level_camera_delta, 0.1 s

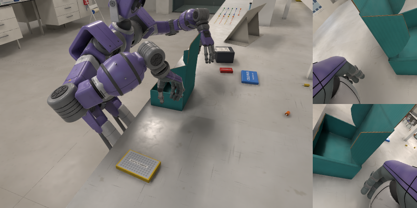R 34 443 712, -7 100 -5, 75 8 66, 40, tips 15 20 124, 21 74 125, 4 74 125, -12 75 122. L 248 445 1142, -2 100 5, -29 -6 95, 96, tips 15 12 123, 21 -106 124, 4 -106 125, -12 -107 122. Base. Camera 1479, -1 55 83, 100 2 0

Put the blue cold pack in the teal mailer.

R500500500500500500499t500500500i500500500m500501500r499499500 L543504500499481498500t500500500i500500500m500500500r500500500
